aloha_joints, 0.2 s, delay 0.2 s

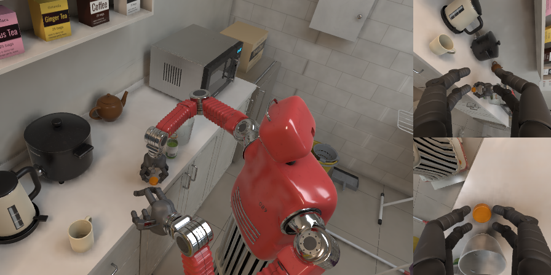R joints 44 74 -51 126 -104 91 -118, 367 -356 31, -1 0 -100, 97 -24 -1, 39, tips 19 -28 146, 18 27 146, -18 27 146, -18 -27 146. L joints 47 10 -18 127 -121 92 -22, 473 -12 317, 41 -81 -42, -18 -52 84, 44, tips 18 30 147, 18 -30 147, -18 -30 147, -18 30 147. Torso joints 482. Camera 564 553 1080, -31 -70 -64, -95 28 16
[0.812, 0.182, -0.321, 2.223, -2.115, 1.602, -0.380, 0.35, 0.018, 0.030, 0.147, 0.018, -0.030, 0.147, -0.018, -0.030, 0.147, -0.018, 0.030, 0.147, 0.761, 1.288, -0.885, 2.194, -1.819, 1.587, -2.068, 0.31, 0.019, -0.028, 0.146, 0.018, 0.027, 0.146, -0.018, 0.027, 0.146, -0.018, -0.027, 0.146, 0.482]

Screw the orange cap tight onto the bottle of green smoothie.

[0.812, 0.182, -0.321, 2.224, -2.115, 1.602, -0.380, 0.35, 0.018, 0.030, 0.147, 0.018, -0.030, 0.147, -0.018, -0.030, 0.147, -0.018, 0.030, 0.147, 0.736, 1.281, -0.901, 2.182, -1.851, 1.557, -2.072, 0.35, 0.019, -0.030, 0.147, 0.018, 0.031, 0.147, -0.018, 0.030, 0.147, -0.018, -0.031, 0.147, 0.482]
